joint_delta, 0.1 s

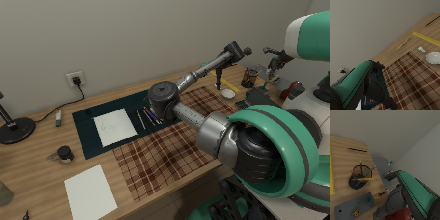R joints -6 105 -3 111 54 -61 91, 484 -498 152, 5 -3 -100, 64 -76 6, 96, tips 15 -11 123, 24 104 125, 6 105 125, -10 40 66, -22 40 58. L joints 90 19 -77 106 48 -97 79, 495 -43 227, 0 0 -100, -100 0 0, 96, tips 15 12 123, 21 -106 124, 4 -106 125, -13 -107 122, -28 -104 102. Torso joints 225. Base. Camera -58 508 738, 64 -35 -68, -47 -88 1

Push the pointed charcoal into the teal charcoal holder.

R440488520515384494577488t500507501i500494500m500490500r500500500l500499502 L500500500499500500500500 B500500500
